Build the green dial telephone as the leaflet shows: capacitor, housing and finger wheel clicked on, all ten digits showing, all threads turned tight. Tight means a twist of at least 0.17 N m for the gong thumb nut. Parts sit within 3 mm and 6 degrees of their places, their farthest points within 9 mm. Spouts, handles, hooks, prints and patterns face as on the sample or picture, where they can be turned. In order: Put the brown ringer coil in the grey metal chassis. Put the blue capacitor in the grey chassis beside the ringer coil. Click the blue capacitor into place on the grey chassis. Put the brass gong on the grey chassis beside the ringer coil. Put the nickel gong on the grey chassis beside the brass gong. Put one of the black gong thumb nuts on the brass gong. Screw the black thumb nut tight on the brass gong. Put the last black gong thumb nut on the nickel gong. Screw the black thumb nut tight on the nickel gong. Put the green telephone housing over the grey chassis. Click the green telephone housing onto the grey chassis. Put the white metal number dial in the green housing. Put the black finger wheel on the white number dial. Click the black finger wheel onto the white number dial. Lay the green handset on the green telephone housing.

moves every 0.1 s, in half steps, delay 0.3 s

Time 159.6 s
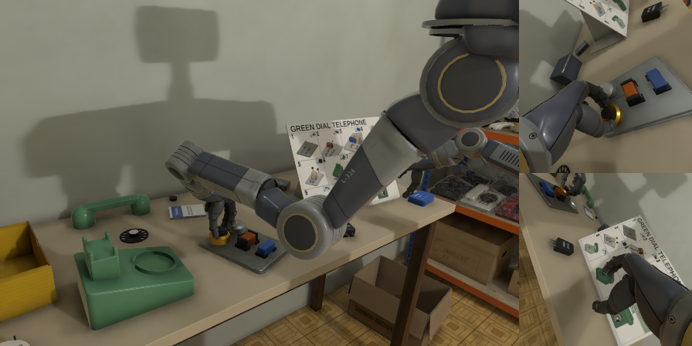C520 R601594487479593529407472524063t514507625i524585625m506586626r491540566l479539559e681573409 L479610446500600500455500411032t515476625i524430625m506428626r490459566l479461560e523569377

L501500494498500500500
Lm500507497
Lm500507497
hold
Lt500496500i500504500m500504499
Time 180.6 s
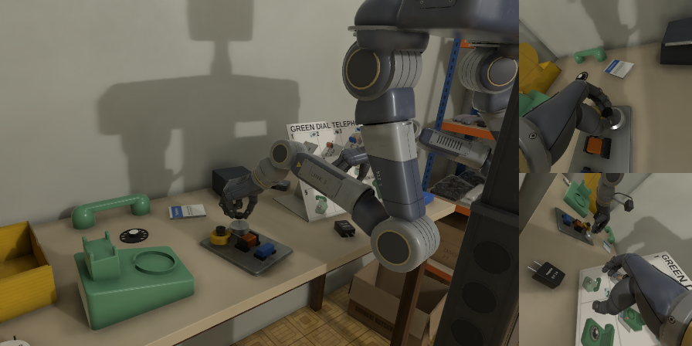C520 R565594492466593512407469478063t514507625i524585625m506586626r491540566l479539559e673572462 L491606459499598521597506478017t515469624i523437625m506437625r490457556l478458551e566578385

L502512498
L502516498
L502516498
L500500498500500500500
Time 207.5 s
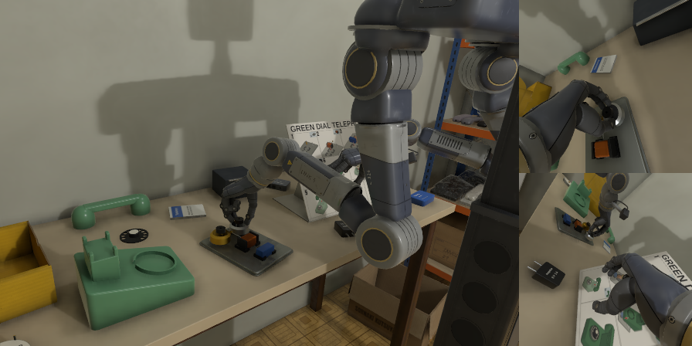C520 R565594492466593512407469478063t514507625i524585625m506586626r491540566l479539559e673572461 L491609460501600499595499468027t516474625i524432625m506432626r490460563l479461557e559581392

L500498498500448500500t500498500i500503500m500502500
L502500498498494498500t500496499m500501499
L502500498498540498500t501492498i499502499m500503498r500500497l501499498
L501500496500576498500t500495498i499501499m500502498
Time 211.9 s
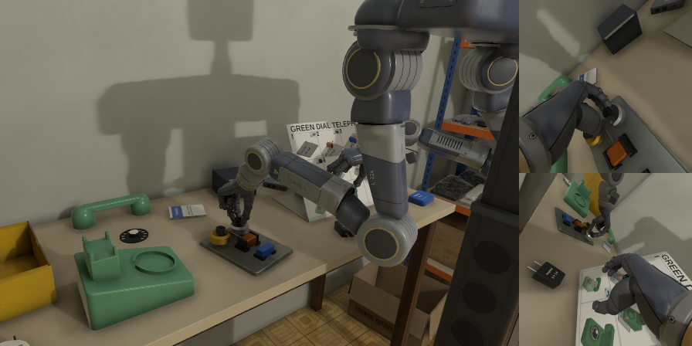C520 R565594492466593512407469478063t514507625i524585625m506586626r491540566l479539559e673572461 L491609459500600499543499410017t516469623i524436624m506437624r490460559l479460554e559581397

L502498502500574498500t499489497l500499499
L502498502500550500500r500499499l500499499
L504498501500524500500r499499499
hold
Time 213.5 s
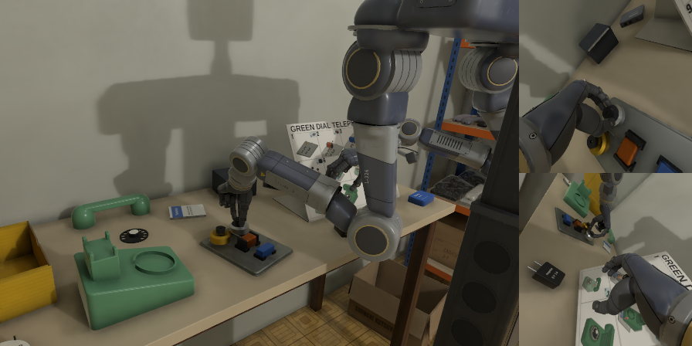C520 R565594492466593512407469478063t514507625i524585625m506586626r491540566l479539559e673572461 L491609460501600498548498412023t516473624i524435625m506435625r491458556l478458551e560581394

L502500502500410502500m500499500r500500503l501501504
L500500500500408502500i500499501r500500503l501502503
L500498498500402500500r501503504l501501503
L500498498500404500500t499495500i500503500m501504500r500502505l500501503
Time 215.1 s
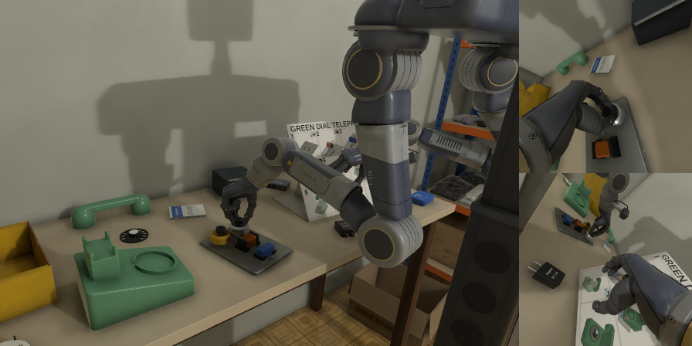C520 R565594492466593512407469478063t514507625i524585625m506586626r491540566l479539559e673572461 L491609460501600499577498437017t516468624i524438624m506436624r490460561l479461555e563580391

L500500500500596498500t499489497m500505499r500499498l500499498
L500500500500602500500
L500498502502596500500t499493498i500502499m500503499l500500499
L500498502500576498500t500498500i500501500m500500499r500501501l500501501
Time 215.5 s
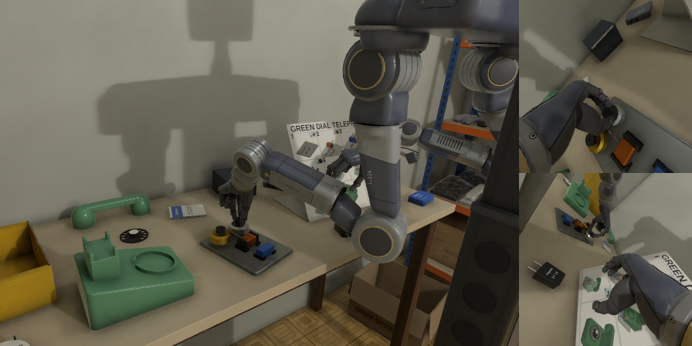C520 R565594492466593512407469478063t514507625i524585625m506586626r491540566l479539559e673572461 L491609460500600499528499404017t516468624i523438625m506436624r490460559l479460553e560581397

L500498502500544498500t500501500i500498500m500498500
L500498502500498500500t499502500i500497500m500496500
L502500500498454500500i500496500
L504500499498420500500m500498500
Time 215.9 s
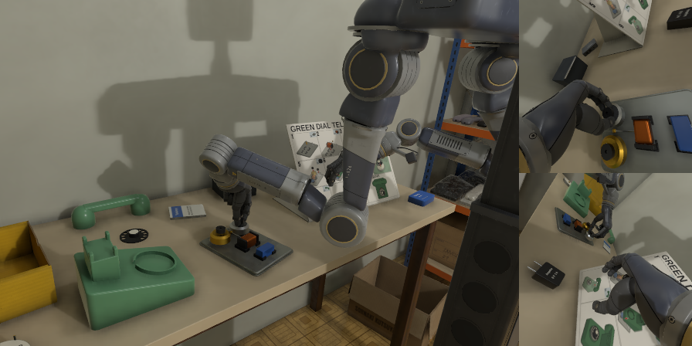C520 R565594492466593512407469478063t514507625i524585625m506586626r491540566l479539559e673572461 L491609460500600500466500406018t517471625i524438625m506437624r490460558l478460553e546582411

L504500497500404500500t499500499
L504498497500402500500
L502498500500404502500
L500500500500410502500t500501500r500500502l501500502
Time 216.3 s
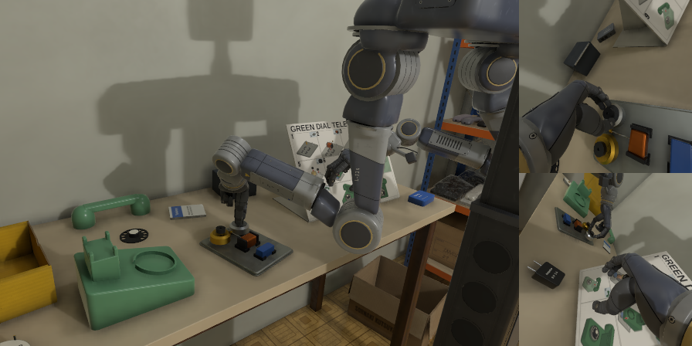C520 R565594492466593512407469478063t514507625i524585625m506586626r491540566l479539559e673572461 L491609460500600499507499400024t515473625i524434625m506433625r490460559l478461553e552582405

L502500500500414502500i500499500r500500503l501501502
L502500500500412502500t500502501m500499501r500500503l501500505
L502498500500410500500
L500500500500406500500i500499500r500500502
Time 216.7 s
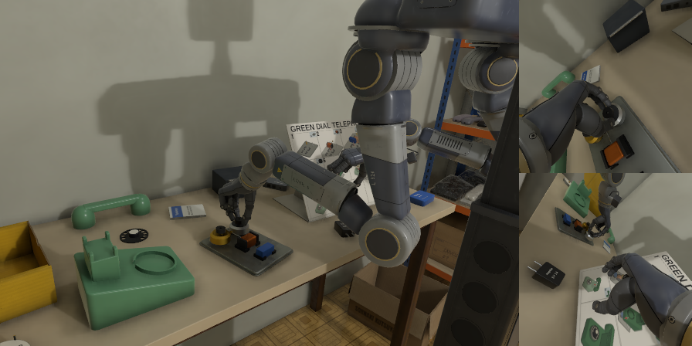C520 R565594492466593512407469478063t514507625i524585625m506586626r491540566l479539559e673572461 L491609460501600499571499429025t515473624i524434625m506433625r490460560l479461554e563580392

L500500500500400502500r500500502l500500502
L500498498500406502500t500494500i500503501m500505500r500499504
L500498498500426500500
L500498498498462500500i500504501m500505500
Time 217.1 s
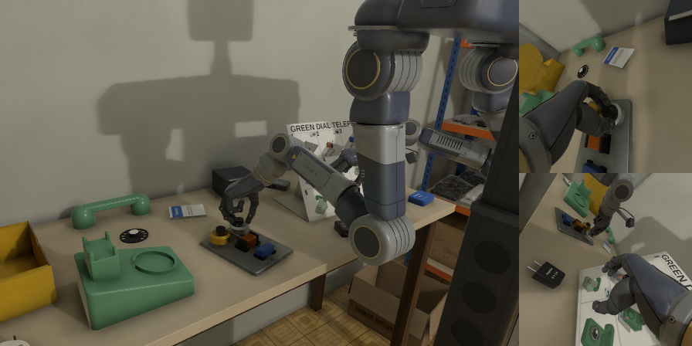C520 R565594492466593512407469478063t514507625i524585625m506586626r491540566l479539559e673572461 L491609460501600500600499492028t515475625i524433625m506432625r490460563l479461558e559581393

L500498498498510498500t500498499i500501499m500501499
L502500498500550498500t501493498i500502499m500503498r500500498l500500499
L502500498502582498500r500500497l501500497
L502500498502596500500t500492498i499503499m500504499
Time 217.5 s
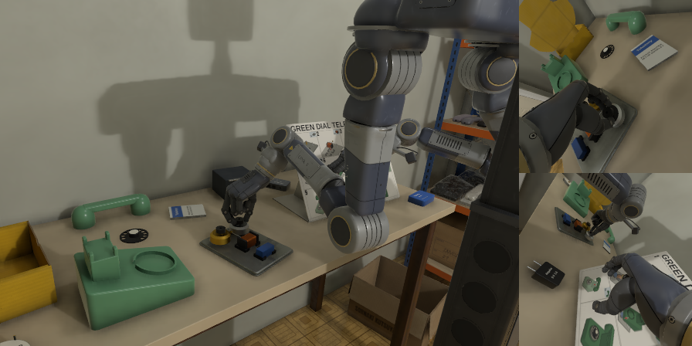C520 R565594492466593512407469478063t514507625i524585625m506586626r491540566l479539559e673572461 L491609460500600499596500529020t515471625i524436626m506435626r490459566l479461559e552582402

L502498498500596500500t500491498i499504499m500504499r500500497
L500498500500592500500t500490497i499505498m500505498r500500497l500500497
L500500500502588500500t500490497m500506498
L500498500502588502500t500488497i500506499m500506498r499500497
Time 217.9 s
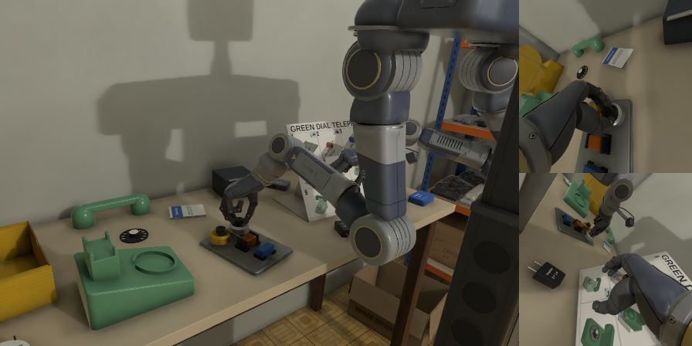C520 R565594492466593512407469478063t514507625i524585625m506586626r491540566l479539559e673572461 L491609460501600499593499463018t516469624i523435625m506436625r491460563l479461557e561580391

L500498500500590500500t500487496i500505499r499500497l500499498
L502498500500592500500t499487496l500499498
L502498502502598500500r500499497
L502500502500602498500
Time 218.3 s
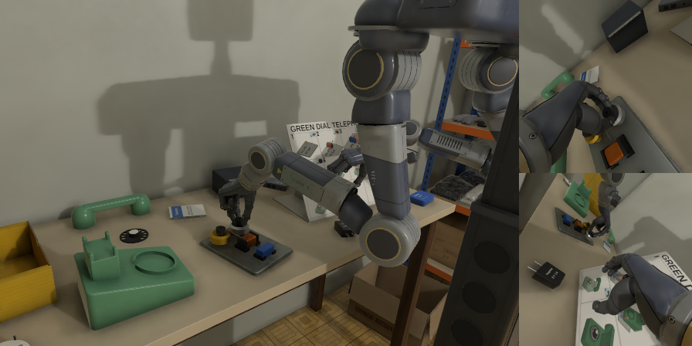C520 R565594492466593512407469478063t514507625i524585625m506586626r491540566l479539559e673572461 L491609460500600499557499418018t516469624i524437625m506437625r490460560l479461554e563580392

L502498502500592498500l500499499
L502498502500574498500
L502498502500548498500r500499499l500499499
L504498501500520500500
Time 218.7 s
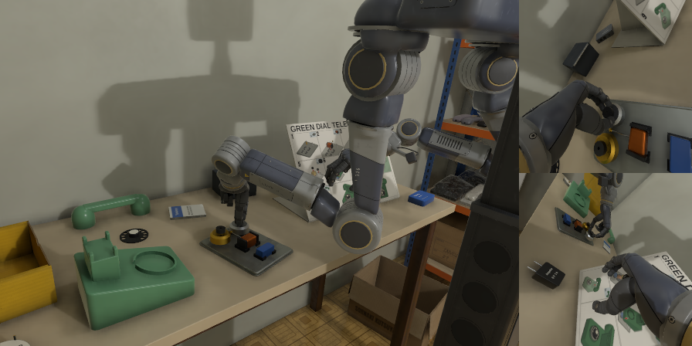C520 R565594492466593512407469478063t514507625i524585625m506586626r491540566l479539559e673572461 L491609460500600499487499401018t516470624i524437625m506437625r490459557l479460552e552582406

L504498501
hold
hold
L502498502498502498500t499493498i499502499m500502499
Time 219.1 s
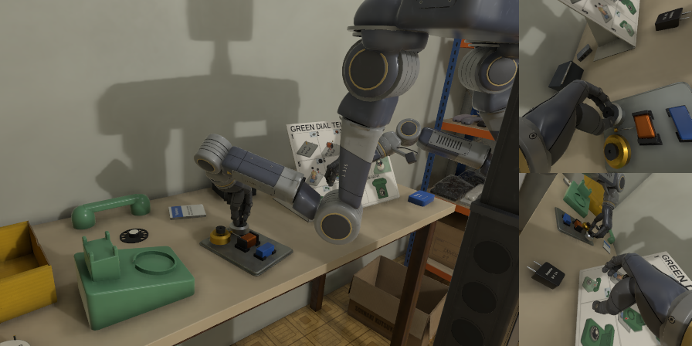C520 R565594492466593512407469478063t514507625i524585625m506586626r491540566l479539559e673572461 L491609460500600500460500409017t516470624i524437625m506438625r490458556l478459551e544582413

L502498502498498498500t499500500i500501500m500500501
L504498501500478500500t500502500i500499500m500498500
L504498501500454500500t500502500i500497500m500497500
L504500499498428500500t500502500i500496500m500496500
L504500499498408500500i500497500m500497500
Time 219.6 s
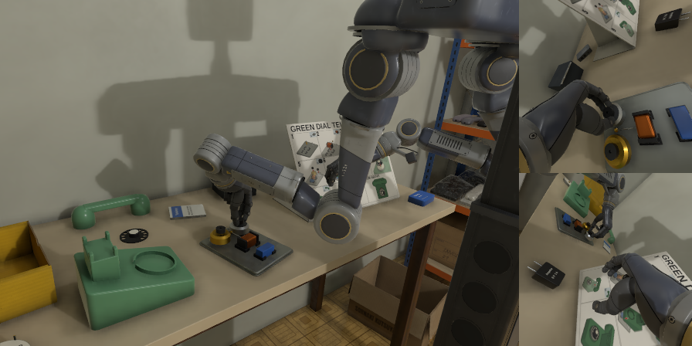C520 R565594492466593512407469478063t514507625i524585625m506586626r491540566l479539559e673572461 L491609460500600500460500408019t516471624i524437625m506437625r490458556l478459551e544581413

L504500499500402500500i500499500
L502500498500404500500m500499500r500501504l500501501
L502498498500408502500i500499500m500499500l501502505
L502498500500412502500t499501499r500503504
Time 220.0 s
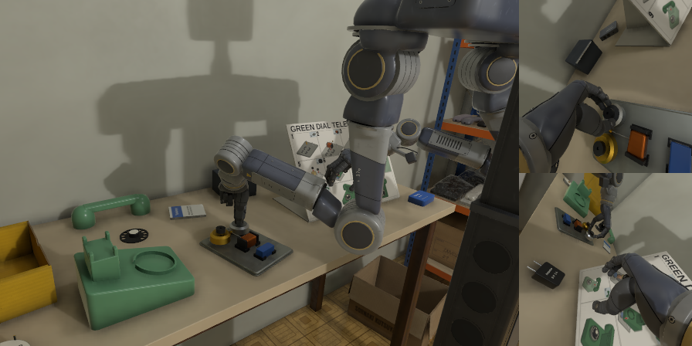C520 R565594492466593512407469478063t514507625i524585625m506586626r491540566l479539559e673572461 L491609460500600499511499401025t516474625i524433625m506434625r490458556l478459551e555582403

L502500502500412502500r500501505
L502500502500410500500t499500500r500500504l500500502
L500500498500408500500l500500502
L498498498500402502500r500500502
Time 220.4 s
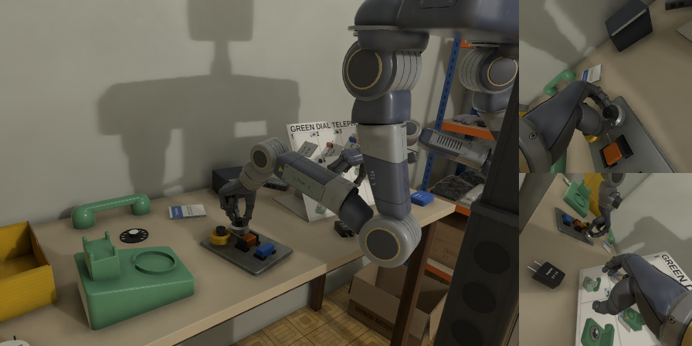C520 R565594492466593512407469478063t514507625i524585625m506586626r491540566l479539559e673572461 L491609460501600499573499432027t516474625i524433625m506433625r490460560l479461555e563580391

L500498498498402502500t500496500i500504500m500505500r500500502l500500503
L500498498498420500500t500495500
L500498498500448500500t500495500
L502500498500496500500t500499499i500499500m500501499
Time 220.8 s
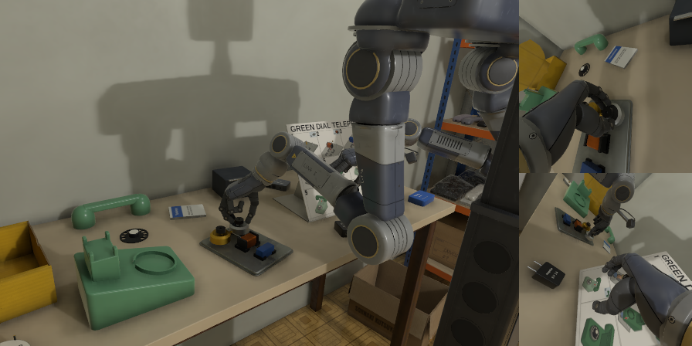C520 R565594492466593512407469478063t514507625i524585625m506586626r491540566l479539559e673572461 L491609460500600500600500505027t515474624i524432625m506432625r490460565l478461558e554582398

L502500498500540498500t501496499i499500500m500502499r500500499l501500499
L502500498500574498500t501494498i499501499m500503498r500500497l501500497
L502500498500594498500t500496499i499501500m500503499
L502500498500596500500t499496499i500502500m500504499r500500497
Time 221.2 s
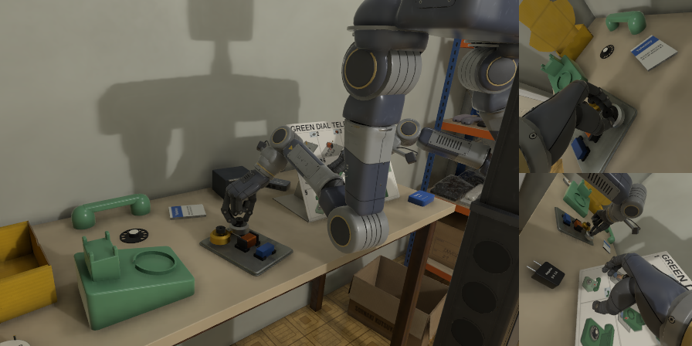C520 R565594492466593512407469478063t514507625i524585625m506586626r491540566l479539559e673572461 L491609460500600499595501531020t515470624i524436625m506435626r490460566l478461560e552582402

L500498498502592500500t498495499i500502500m500505499r500500497l500500498
L500498498502590500500t498494498i500503499l501500498e514496487
L500498500502588500500t498492498i500503499m500505498r500500497l501499498
L500500500502588500500t499490497m500505498r500500497l501499498
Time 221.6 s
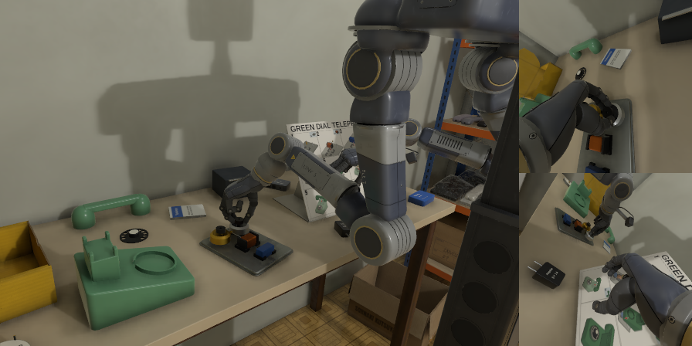C520 R565594492466593512407469478063t514507625i524585625m506586626r491540566l479539559e673572461 L491609460501600498592499460018t516469624i523436625m506435625r490460563l479461557e562580391

L500500500502592500500l500500498
L500498500500596500500r500499497l500500498
L500498500500600500500t498490497l500500498
L500498502502598500500t499493498m500503499r500499499
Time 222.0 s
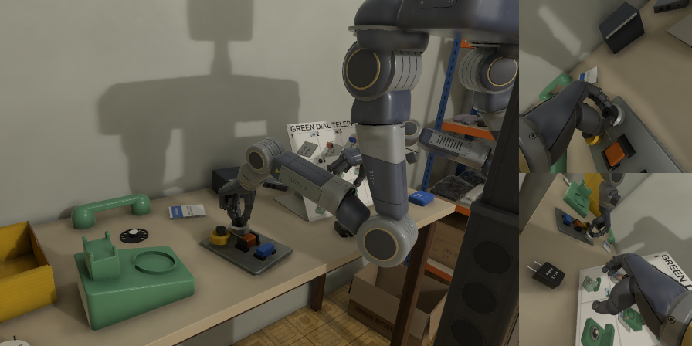C520 R565594492466593512407469478063t514507625i524585625m506586626r491540566l479539559e673573461 L491609460501600499546499411017t516469624i524438624m507436625r491460559l479460554e559581396

L500498502502578498500t499498500i500501500m500501500r500501501l500500501
L500498502500548498500t500501500i500499500m500499500
L502498502498502500500t499502500i500497500m500497500
L502500500498458500500
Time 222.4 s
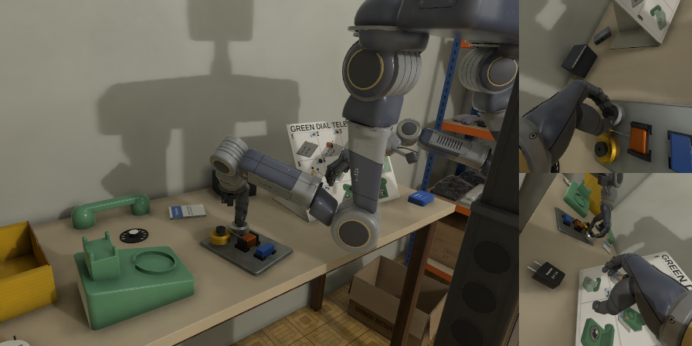C520 R565594492466593512407469478063t514507625i524585625m506586626r491540566l479539559e673573461 L491609460500600500476500403017t517470624i524438624m507437625r491459557l479460552e547582412

L504500497498424500500m500497500
L504500497500404500500
L504498499500402502500
L502498500500404502500
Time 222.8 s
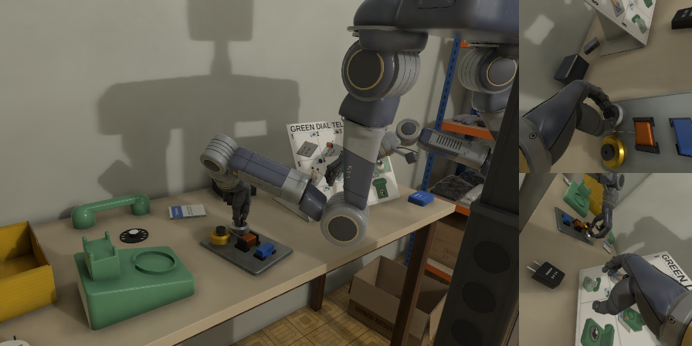C520 R565594492466593512407469478063t514507625i524585625m506586626r491540566l479539559e673573461 L491609460500600499486499401023t517473624i524435624m507434625r491460558l479460553e552582406

L502500500500408502500t500501500r500500502l500500502
L502500500500412502500t499501500i500498500m500499500
L502500502500412500500t499502500i500498500r499499504
L502498500500412500500i500498501r499499504l500500502
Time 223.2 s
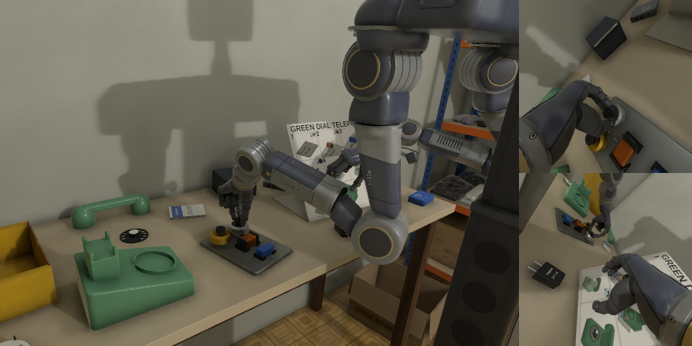C520 R565594492466593512407469478063t514507625i524585625m506586626r491540566l479539559e673573461 L491609460501600499557499418023t516472624i524435624m507433625r491460558l479460553e562580391

L500498500500408502500r500500503
L498498498500400502500r500500502l500500502
L500500498500404500500t500496500i500505500m500504500r500500503l501501503
L500498498500424500500
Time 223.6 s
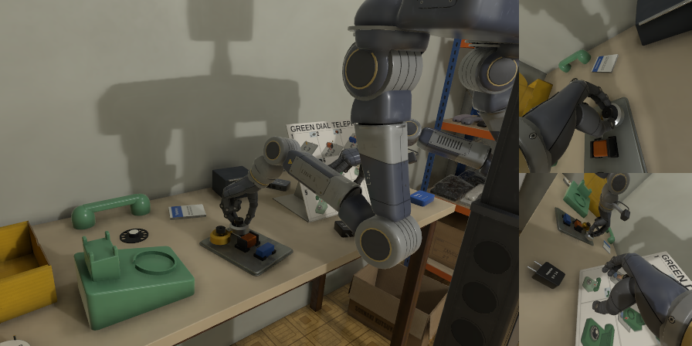C520 R565594492466593512407469478063t514507625i524585625m506586626r491540566l479539559e673573461 L491609460501600499596499471027t515474624i524433625m507432625r490460563l478460556e559581392

L500498498498458500500m500504500
L502500498498504500500t499500500i500501500m499500500
L502500498500546498500t500496499i500502499m499501499r500500499l500500499
L502500498502580498500t500491498i499504499m500504499r500500497l500500497
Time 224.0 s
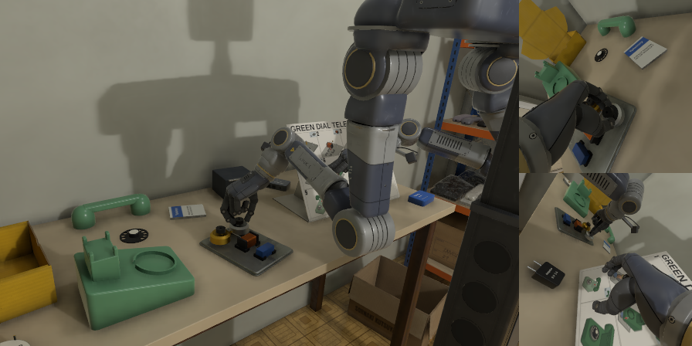C520 R565594492466593512407469478063t514507625i524585625m506586626r491540566l479539559e673573461 L491609460500600500594500533021t516471624i524436625m507435625r490460566l479461559e551582403

L502500498502596498500t501489497i499506498m500505498l501500497
L502498498500596500500t500489497i499506498m500506498r500500497
L500500498500592502500i499507498r500500497l501499497
L500500498502590500500
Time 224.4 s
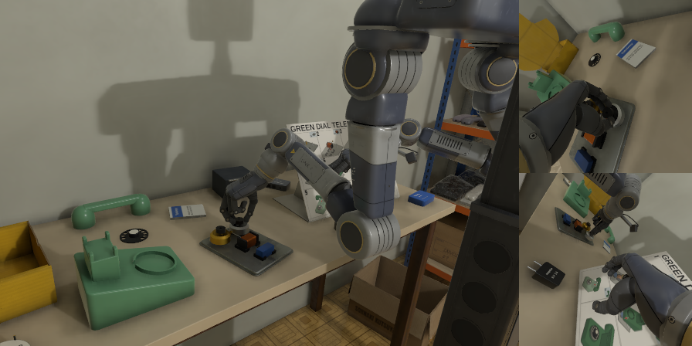C520 R565594492466593512407469478063t514507625i524585625m506586626r491540566l479539559e673572461 L491609460501600499600499492018t516469624i524437625m506435625r490460564l479461558e558581393

L500498498502588500500r500500497
L500498500502590500500m500505499r500500497l500500498
L500498500502592500500
L500500500500596500500t499489497m500504499r500499497l500500498
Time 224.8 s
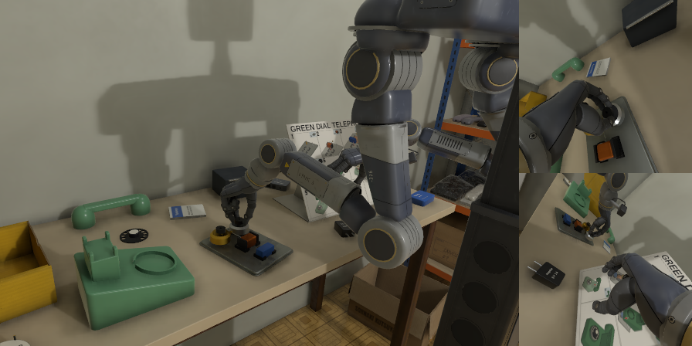C520 R565594492466593512407469478063t514507625i524585625m506586626r491540566l479539559e673573461 L491609460501600499571498429017t516469624i524438625m506436624r490460561l479460554e562580392

L500500500500602500500
L500498502502594500500
L500498502502574498500i499505499r499499499l500499499
L500498502500550498500
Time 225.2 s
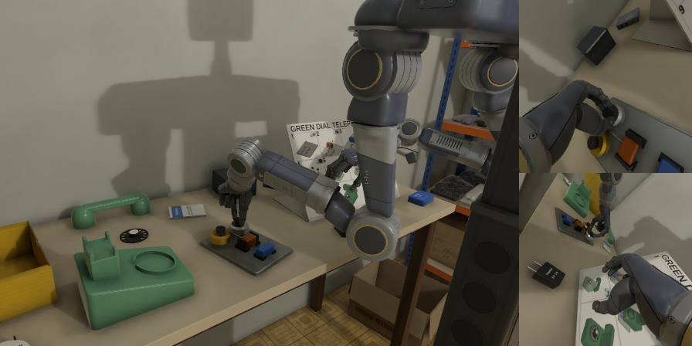C520 R565594492466593512407469478063t514507625i524585625m506586626r491540566l479539559e673573461 L491609460500600499507499400017t516470624i524438625m506437625r490460558l479460552e552582406

hold
L502498502498506500500t497488497r500499499l500499499
hold
hold
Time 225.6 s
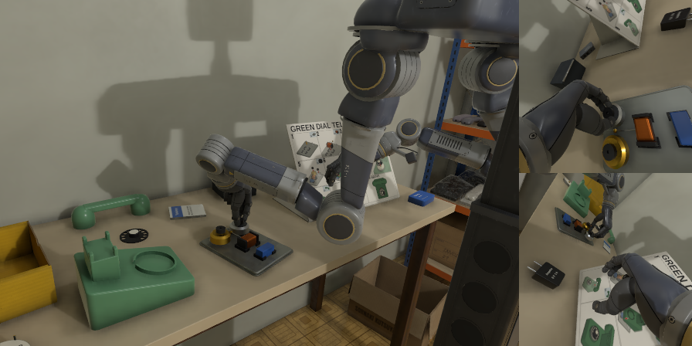C520 R565594492466593512407469478063t514507625i524585625m506586626r491540566l479539559e673573461 L491609460501600500460500408017t517470624i524438625m506438624r490459557l479459551e544581414

L500498502500500500500t498493498i500503499m500501499
Lt500499500i500501500m500501500
L502498502500498500500t500501500i500498500m500499500l500500501
L502498502500494500500t500502500i500497500m500497500
